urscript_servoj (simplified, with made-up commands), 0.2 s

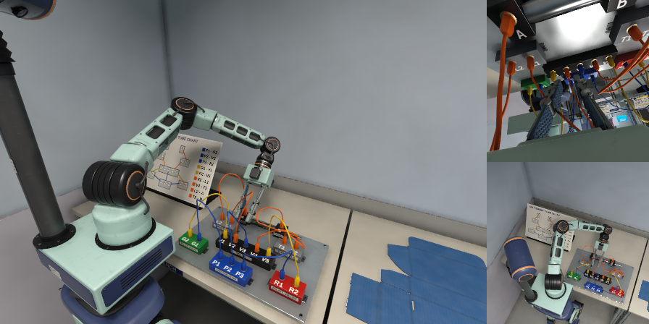R joints -19 70 -66 91 30 91 125, 347 -191 119, -70 0 -71, 1 -100 0, 28. Torso joints 411. Base. Camera -262 -520 617, 80 45 -39, 49 -87 2
servoj([-0.3392, 1.2251, -1.1445, 1.5838, 0.5248, 1.5837, 2.1812])
rq_move(204)
set_torso([0.411])
set_base([0.000, 0.000, 0.0000])

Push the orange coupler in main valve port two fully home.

servoj([-0.3453, 1.2262, -1.1424, 1.5900, 0.5223, 1.5821, 2.1799])
set_base([0.000, 0.000, -0.0002])
